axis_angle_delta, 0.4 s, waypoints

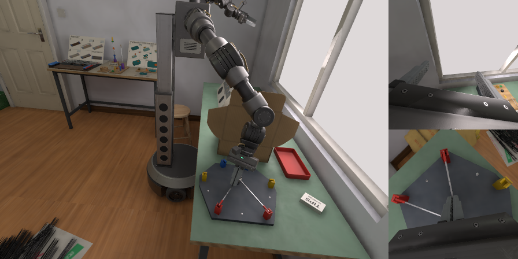R 262 -788 822, -25 -40 -88, -84 55 0, 3. L 507 349 1338, 93 -17 -34, -25 -95 -21, 110. Base. Camera 67 -1347 1395, 3 85 -52, 100 1 7

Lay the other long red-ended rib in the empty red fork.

right position: 0.0 0.1 -0.9; rotation: -0.44 -0.55 -0.71 0.3; gripper: 0.0
left position: 0.0 0.0 0.0
